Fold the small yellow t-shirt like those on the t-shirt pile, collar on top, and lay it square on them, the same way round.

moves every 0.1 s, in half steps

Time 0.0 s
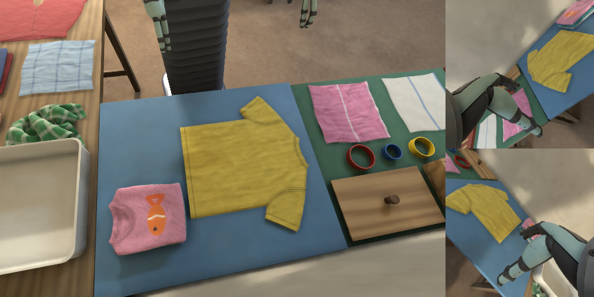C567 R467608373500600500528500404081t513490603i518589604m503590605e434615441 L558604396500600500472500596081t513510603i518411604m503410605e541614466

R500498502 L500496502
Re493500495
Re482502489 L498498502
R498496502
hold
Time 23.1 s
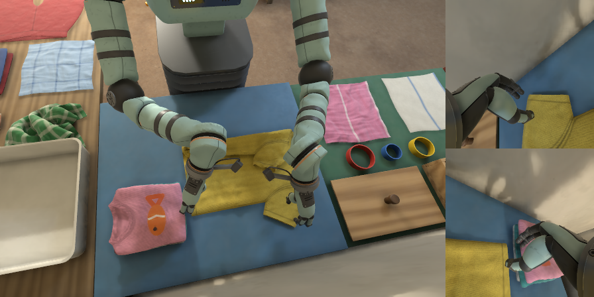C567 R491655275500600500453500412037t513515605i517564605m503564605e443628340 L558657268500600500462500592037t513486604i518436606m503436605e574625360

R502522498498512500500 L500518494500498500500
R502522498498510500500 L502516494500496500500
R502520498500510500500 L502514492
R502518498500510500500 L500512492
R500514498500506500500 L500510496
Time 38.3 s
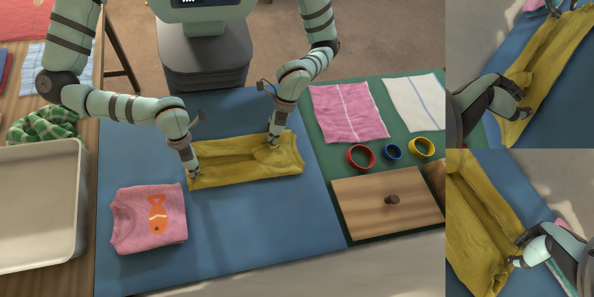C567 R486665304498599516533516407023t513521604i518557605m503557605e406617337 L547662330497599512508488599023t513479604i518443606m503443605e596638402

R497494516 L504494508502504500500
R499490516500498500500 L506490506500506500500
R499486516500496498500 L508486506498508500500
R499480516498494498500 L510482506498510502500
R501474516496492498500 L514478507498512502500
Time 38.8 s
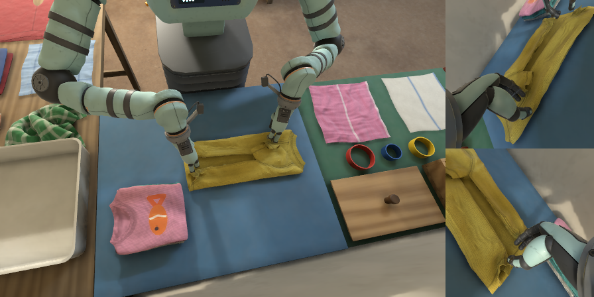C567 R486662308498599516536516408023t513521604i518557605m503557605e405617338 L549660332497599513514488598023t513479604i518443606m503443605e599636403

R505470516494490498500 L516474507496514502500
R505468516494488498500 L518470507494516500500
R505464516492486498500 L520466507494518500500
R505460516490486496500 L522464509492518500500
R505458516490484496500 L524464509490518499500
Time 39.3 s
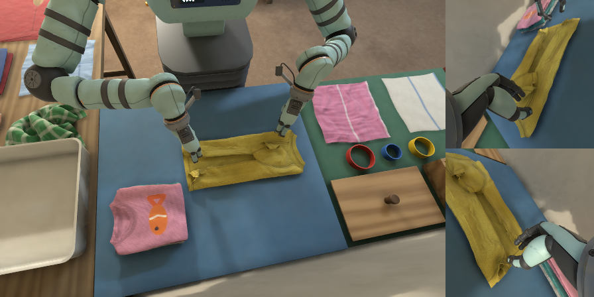C567 R487653312499600509547508412023t513521604i518557605m503557605e402614337 L554652333498600507530493595023t513479604i518443606m503443605e607630406

R507456516488482497500e492478492 L524464509488520499500
R507460514486484497500 L522464507488520499500
R504474508492490498500 L514476505494512500500
R502490504 L504490502498504500500
R500496502500500500500
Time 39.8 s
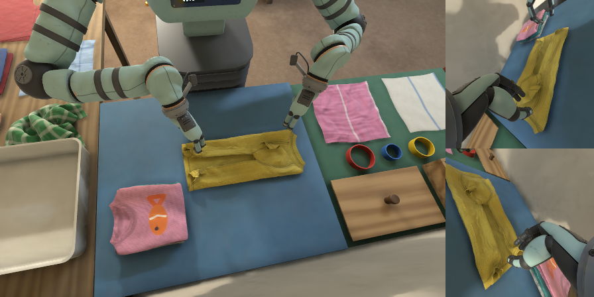C567 R489646314500600500557500418023t513521604i518557605m503557605e401610336 L559646334499600500542500591023t513479604i518443606m503443605e611625411

hold
R498498502
R498498502500498500500t500497500i500503500m500503500 L494498498500502500500t500503500i500497500m500497500
R496498504500488500500t500495500i500505500m500505500 L473498481500510500500t500505500i500495500m500495500
R494500506500476500500 L450498463500516500500
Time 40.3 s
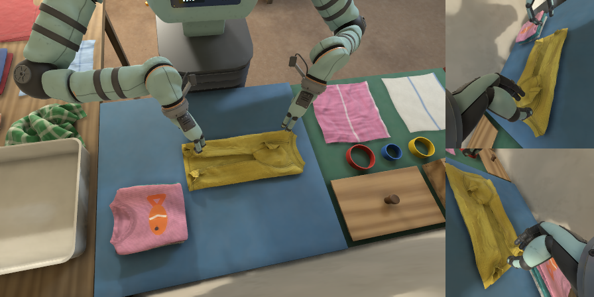C567 R489646315500600500560500420028t513519604i518560605m503560605e400610336 L557646332499600500545500589028t513481604i518441606m503441605e610626407

R492500508500472500500 L440498455500520500500
R492500508500472498500 L438498453500522500500e464516426
R494502508500472498500 L440498457500520500500
R494502510500474500500 L444498459498520500500
R494502510500476500500 L446498461498520500500
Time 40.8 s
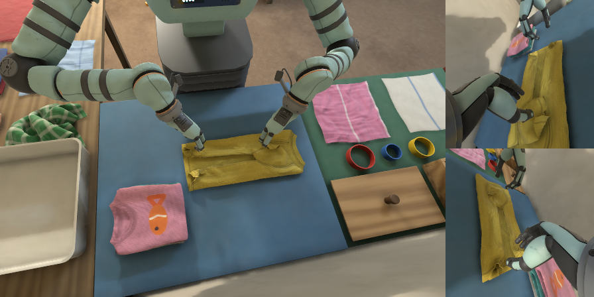C567 R487647316500600500579500438033t513517604i518562605m503562605e394607338 L541646320500600500561500579033t513484604i518438606m503438605e601628388

R494504508500476500500 L446500461500518502500
R494504506500476500500 L448500463500516502500
R494504508500478500500 L450500465498516500500e456504454
R496502508500478500500 L454502468498516500500
R496504508500480500500 L453502470498516500500
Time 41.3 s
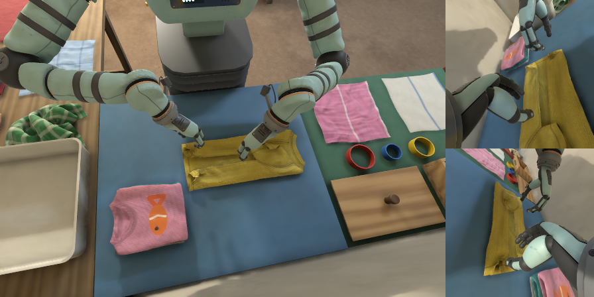C567 R485649318500600500590500457033t513517604i518562605m503562605e391605339 L526647309500600501574500568033t513484604i518438606m503438605e591629374

R498504506500482500500 L455500472500516500500
R498504506500482500500 L457500474500514500500
R498504506500484500500 L459502476498512502500
R498506506500486500500 L461504478498512502500
R498506504500486500500 L463502480500512500500
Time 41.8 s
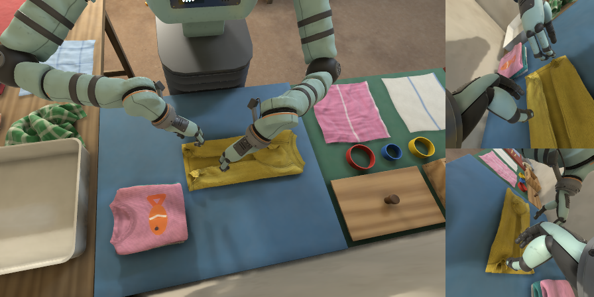C567 R484651319500600500596500472033t513517604i518562605m503562605e390604340 L514649301500600500582500557033t513484604i518438606m503438605e581627365

R498506504500486500500 L465504482500512500500
R498506504500486500500 L465506482498512500500
R498508504500488500500 L467508484498510500500
R498508506500488500500 L469508484500510502500
R500510506500488500500 L469510484500510502500
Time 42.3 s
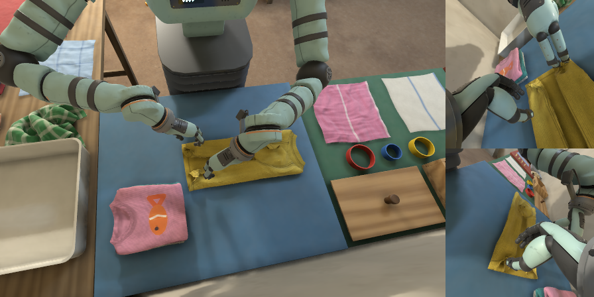C567 R484654320500600500599500485033t513517604i518562605m503562605e390604340 L505652296500600501588500548033t513484604i518438606m503438605e572625359

R498510504500490500500 L469512486498510500500
R498510504500490500500 L471514487498510500500
R500512504500490500500 L473514487500508500500
R500512504500492500500 L475516489500508500500
R500512504500492500500 L474516491498508500500e479486485
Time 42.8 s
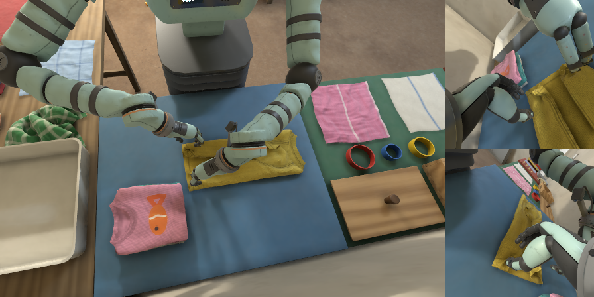C567 R483658320500600500600500494033t513517604i518562605m503562605e390605340 L497656291500600501592500540033t513484604i518438606m503438605e563623355

R502512504500492500500 L476516493498506502500e481486487
R502514502500494500500 L480516495500506502500
R500514502500496502500 L482516497500506500500
L488510499
hold
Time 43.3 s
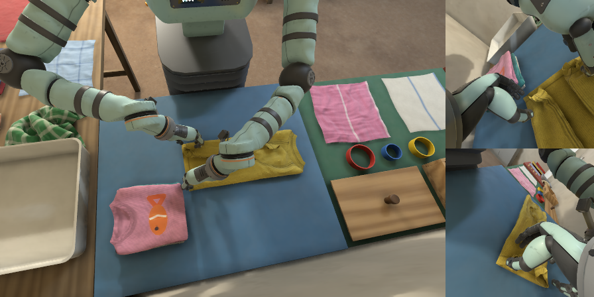C567 R483662320500600501600500499033t513517604i518562605m503562605e391607340 L491661289500600501594500535033t513484604i518438606m503438605e558621353

hold
hold
hold
R502498502
L502496502
R504498502 L504496502
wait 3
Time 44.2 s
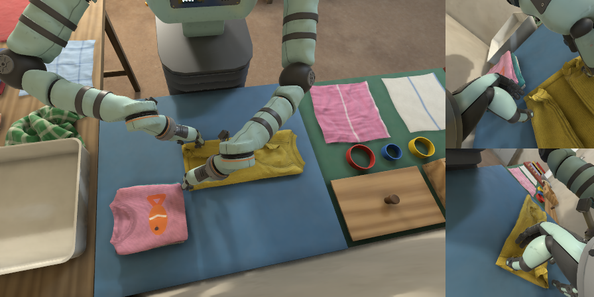C567 R483662320500600501600500499033t513517604i518562605m503562605e392607340 L491661289500600501594500535033t513484604i518438606m503438605e558621353

R502502502 L502502504
R502508502 L500508504
R502512502 L500512504
R500514502 L500514504
R500514502 L500516506
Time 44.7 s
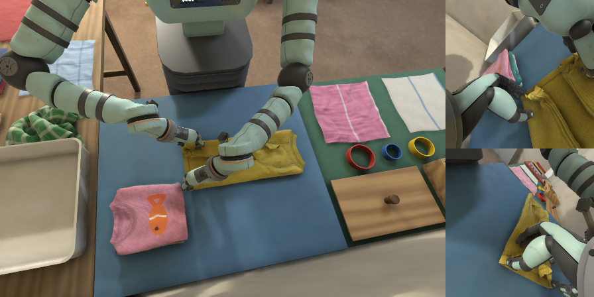C567 R483665320500600501600500499033t513517604i518562605m503562605e392608341 L491665290500600501594500535033t513484604i518438606m503438605e557622354

R502514502 L500516506
R502512502 L500512504
R502510502 L500508504
L502504504
L502502502
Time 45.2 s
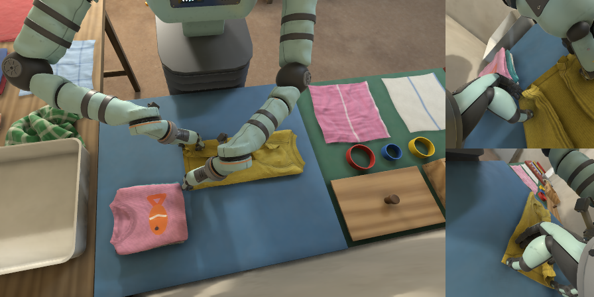C567 R483668320500600500600500499032t513517604i518562605m503561604e393610342 L491668291500600500594500535033t512484604i517438605m503438605e557623355

R500504500500500500500m501502501
hold
hold
R504502502t500503500i500498500m500499501 L504502502t501497500i500503500m500503500
R506502502t500505500i500496500m500497501 L508502504t500495500i500505500m500505500
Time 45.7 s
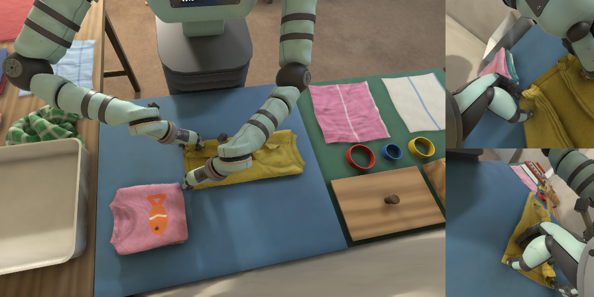C567 R484668320501600500600499499030t513517604i518560605m504560604e393610342 L491668291500600500594500535031t512483604i517439605m503439605e557623355

R508502500i500496500m500497501 L510502504
R510502501t500504500i500496500m500497501 L510502504t500496500i500506500m500505500
R510502502t500504500i500496500m500497501 L510502504t500496500i500506500m500505500
R508502502t500504500i500497500m500497501 L510502504t501496500i500506500m500505500
R508502502t500505500i500497500m500497501 L510502504i500506500m500505500
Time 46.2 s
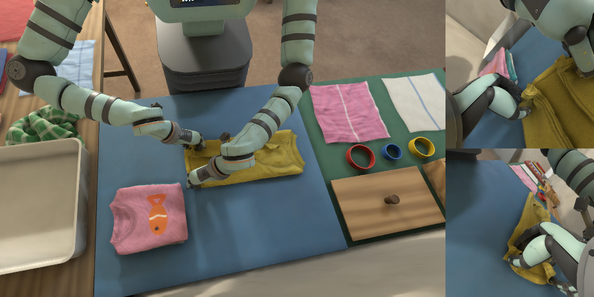C567 R486668320500600500600500499018t513523605i518553605m504552604e394611341 L492668291499600500594500535017t512476604i517446606m503447605e559624355

R510502502t500505500i500497501m500497501 L510502504t500497500i500506500m500505500
R510502502t500505500m500497501 L510502504t500497500i500507499m500505500
R510502502t500506500i500497501m500498502 L510502504t500497500i500507499m500505500
Rt500506499i500496500m500497501 Lt500497501i500507500m500505500
Rt500507499i500495500m500497501 L506502502t500497501i500506500m500506500
